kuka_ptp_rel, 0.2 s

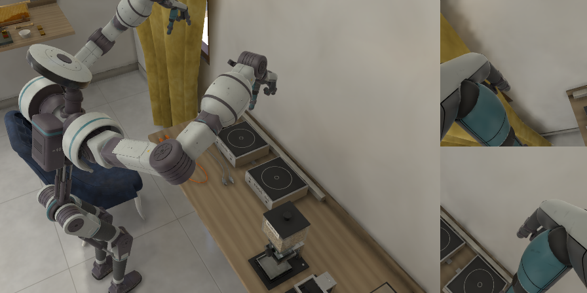R joints 18 113 22 91 108 -72 9, 615 -590 592, 0 0 -100, 100 0 0, 83, tips 21 -14 152, 22 125 154, 8 54 93. L joints 112 27 -49 87 56 -109 43, 792 117 586, 0 0 -100, -100 0 0, 83, tips 22 14 152, 22 -126 154, 8 -54 93. Torso joints 506. Base. Camera -426 -1346 1561, 52 49 -70, 69 -72 0

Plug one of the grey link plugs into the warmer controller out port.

R: PTP_REL {A1 1.75, A2 -2.55, A3 -2.26, A4 3.72, A5 -3.49, A6 1.25, A7 3.72}
R: GRIP(77.3)
R: SET_thumb({thumb_x 0.1, thumb_y 4.7, thumb_z 0.9})
R: SET_index({index_x -0.8, index_y -10.0, index_z 1.6})
L: PTP_REL {A1 0.15, A2 0.12, A3 -0.92, A4 -0.05, A5 1.11, A6 0.76, A7 1.67}
L: GRIP(77.3)
L: SET_thumb({thumb_x 0.0, thumb_y -4.8, thumb_z 0.9})
L: SET_index({index_x 0.2, index_y 10.0, index_z 1.6})
